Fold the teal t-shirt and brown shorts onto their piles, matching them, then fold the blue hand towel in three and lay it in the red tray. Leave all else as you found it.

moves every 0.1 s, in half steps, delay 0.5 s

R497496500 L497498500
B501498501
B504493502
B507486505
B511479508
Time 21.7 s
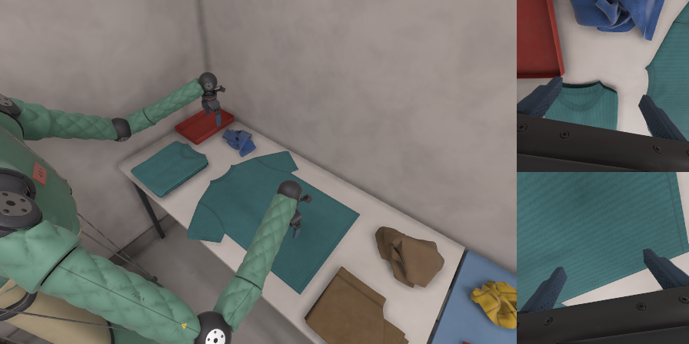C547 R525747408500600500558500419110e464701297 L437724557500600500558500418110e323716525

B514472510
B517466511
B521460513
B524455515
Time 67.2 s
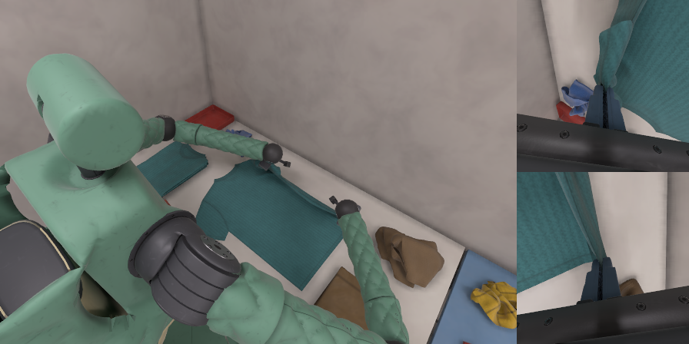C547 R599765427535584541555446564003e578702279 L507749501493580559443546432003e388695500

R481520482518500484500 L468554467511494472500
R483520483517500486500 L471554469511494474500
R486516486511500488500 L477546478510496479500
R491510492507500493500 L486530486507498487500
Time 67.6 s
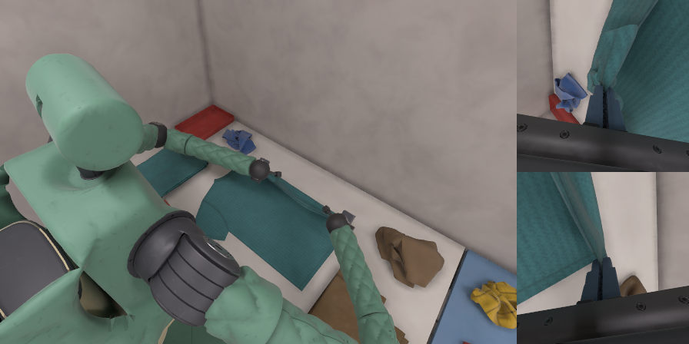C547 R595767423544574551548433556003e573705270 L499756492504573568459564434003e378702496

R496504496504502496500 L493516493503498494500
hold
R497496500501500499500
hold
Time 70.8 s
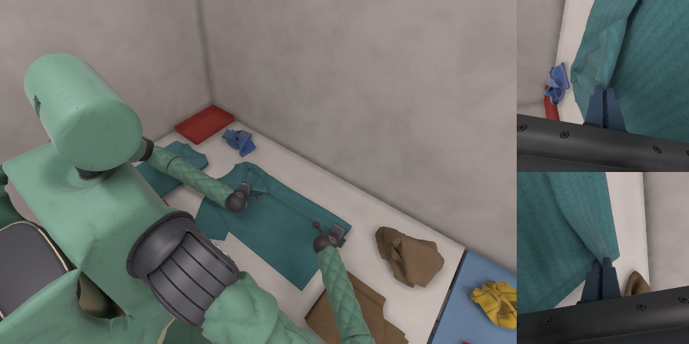C547 R590774418554557562538418543003e563713261 L486771479523553581484585449003e363713487

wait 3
R499496499500500500516 L497496500500500500518
hold
L497498500
hold
hold
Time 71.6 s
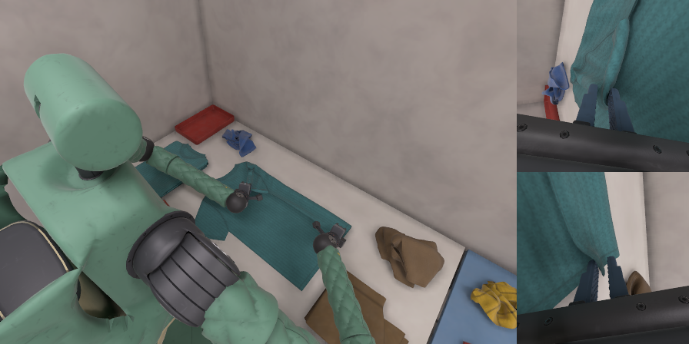C547 R590773418554557562538418543015e563713261 L486771478523554581484584449017e363713487

hold
R494494497 L496494493
R488490489 L493486479
R480482478e505488489 L488476463e507502498
R471474469 L482468452e507502498
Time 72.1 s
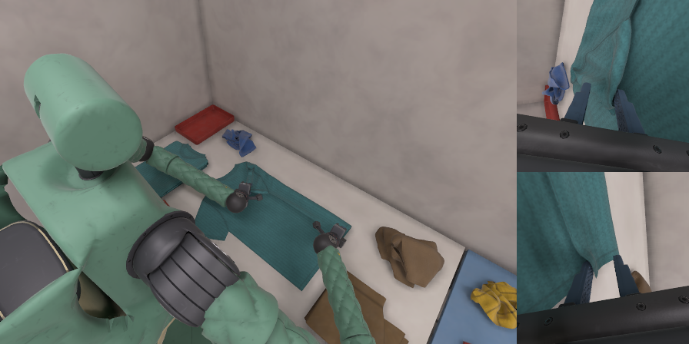C547 R590773418554557562538418543031e563713261 L486771479523554581484584449035e363713487

R464470462494500503500 L478462448494502500500e499500499
R461470460487500510500 L475462454483502500500e486496503
R463464458482500516500 L472462459473502502500
R463462458478500517500 L475462465472502503500
R464464462480500517500 L480464469475502503500
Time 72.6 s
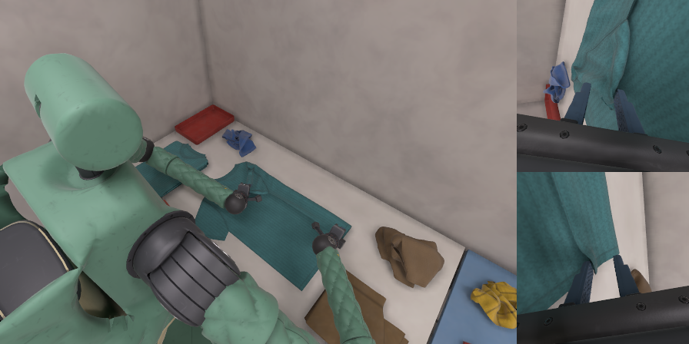C547 R588772416554557562538418543031e564711259 L485769474523554581484584449035e363713487

R474470472485500513500 L484472479482502502500
R483480483490500507500 L490482487489502500500
R491490494
R496496499499500501500
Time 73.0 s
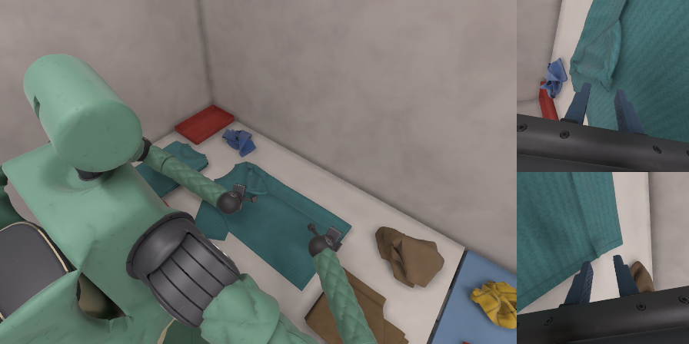C547 R581765407549566557543425550031e567704253 L480761464524563574482578440035e360712487

hold
hold
R491498492497500503500 L502498510494494497500
R483498483494500506503 L506500520489488495495
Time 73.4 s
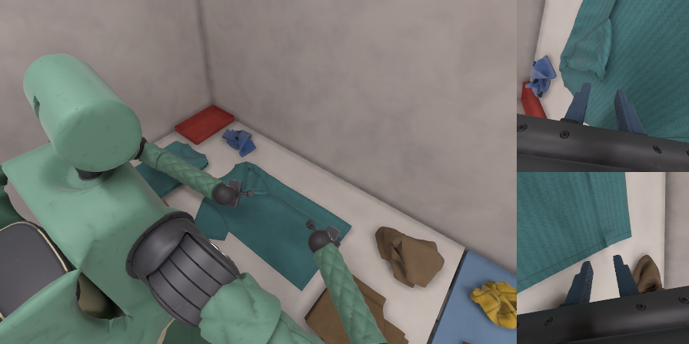C547 R575760401543576549550435558031e571697251 L477755459524573564480568429035e356711488

R477498475490500507500 L510504532484482490500
R471500469489500509505 L513506538480478486497
R467500465487500510500 L516510541477478486500e496498499
R467502465486500512500 L515510539479478488497
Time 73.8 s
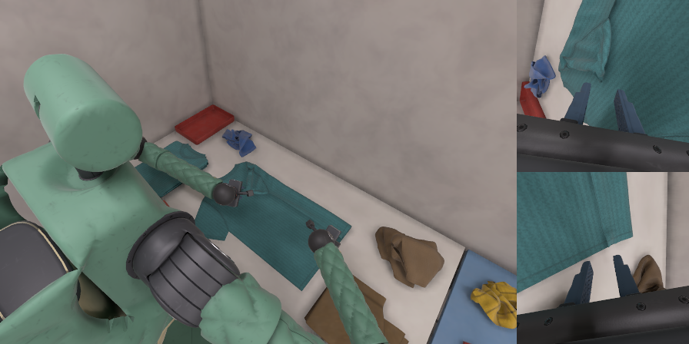C547 R575760400542577548550436558031e571697251 L477755459524573564480568429035e356710488

R465500464486500512500 L516510541479476488500
R465502464486500512504 L516514538477476486497
R467502462486500512500 L518514539477476486500
R464502462486500512500 L518514539477476486500
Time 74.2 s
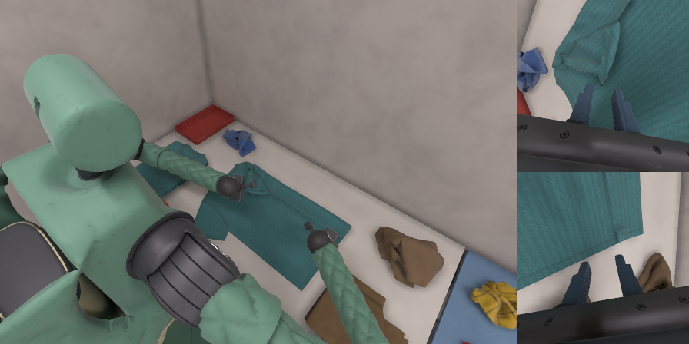C547 R570760395538582543554443562036e572694249 L480756465521579557494560420027e354711487

R463502461486500512500 L518514539477476489500
R463504461485500513500 L518516542479476490496
R464506462485500513500 L519518544480474492500
R464510462483500514500 L519520546480474495500e525510497
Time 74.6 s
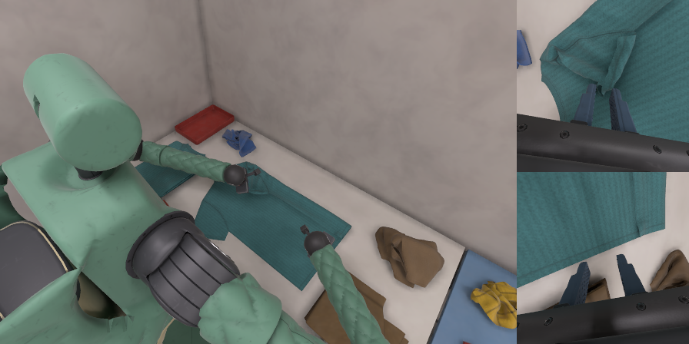C547 R563761388530589535558454567040e573691247 L484759474520586547514545412021e353712486

R463514461483500514500 L519522544480474495500e525512497
R461518460483500514500 L516526535480474495497e522516491
R457524455482500516500 L509536520483476495500
R458530454480500517500 L503538511486482495500
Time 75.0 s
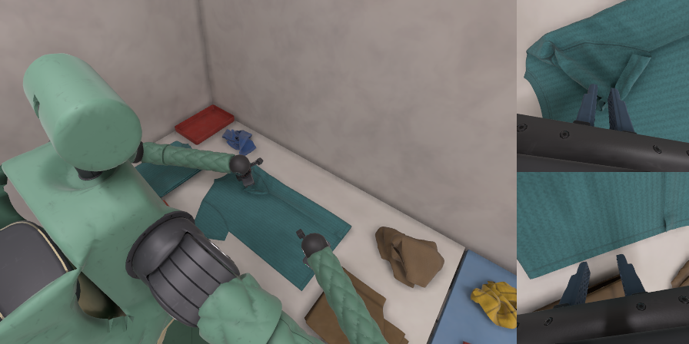C547 R556762379522594525562467571040e573688245 L489763483519592535534528410017e354714484

R465530461483500514500 L499538504493490496500
R474524472487500510500 L497530500499498499511
R486512486 L493516493
R494502497 L486502489500500500527
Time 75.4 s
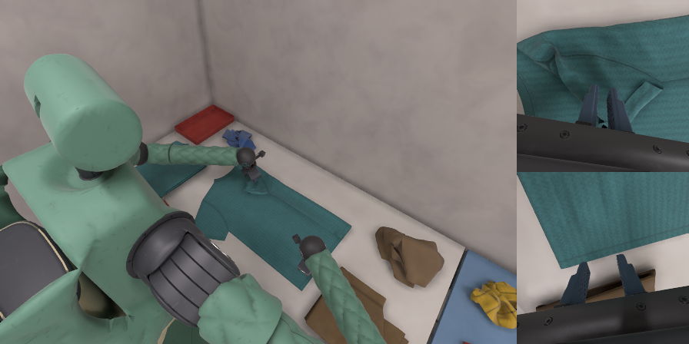C547 R548766371511598513565483574040e573687244 L493769492517596524552512415014e358717483

R497498500499500501500 L477498486
L473498482501500499520
L470500479
L470500479500500500520
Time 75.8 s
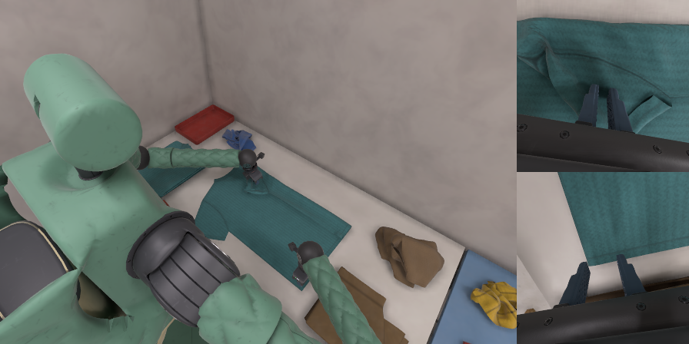C547 R541772363501600501566498575040e572689243 L494777493517597519559506420017e358720480

L471498481
L473500479500500500520
L473500479
L470500479500500500503
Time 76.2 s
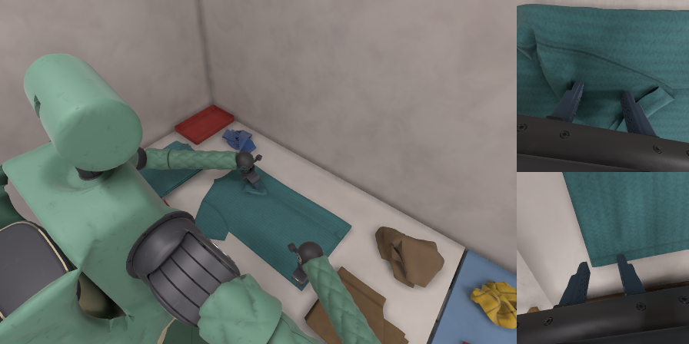C547 R541773362500600500566500576040e572689244 L490778490517597520559506420064e354721479

L469498478e480494500
L467498477
L466498475
L464500474
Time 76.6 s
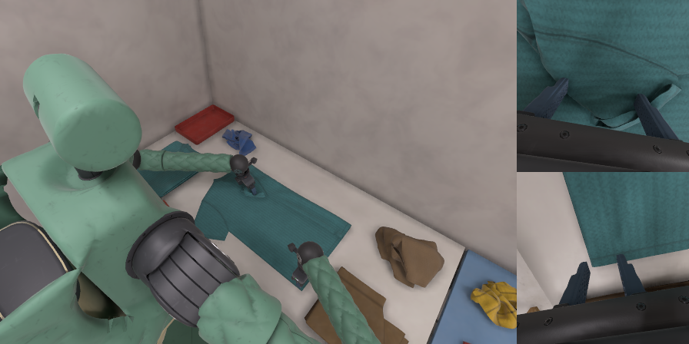C547 R541773362500600500566500576040e572689244 L484778486517596520559506420104e348720477

L466498472
L468498472
L471492472
L474484472
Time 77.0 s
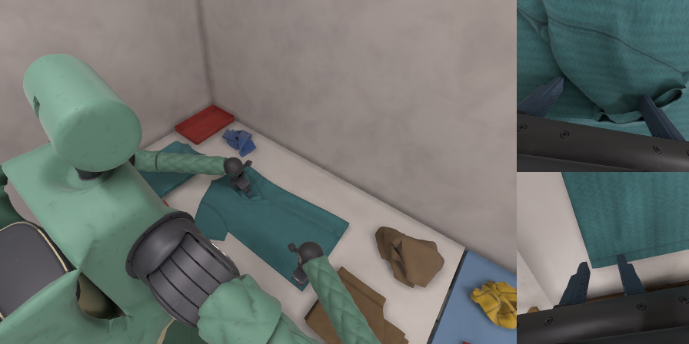C547 R541773362500600500566500576040e572689244 L478778481518596520559506420107e342719477

L476476474
L478472476
L483478483
L487484487
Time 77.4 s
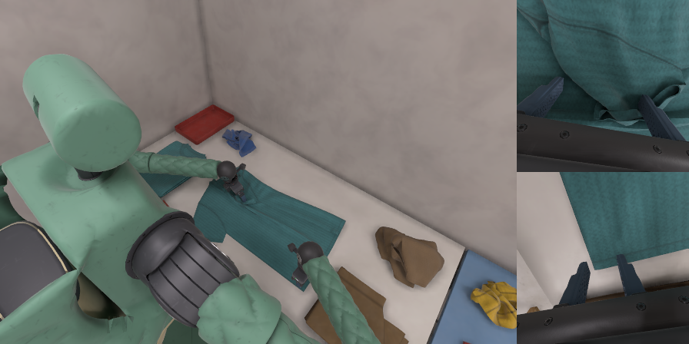C547 R541773362500600500566500576040e572689244 L471778475518596520559506420107e336718475

L493490493
hold
hold
hold
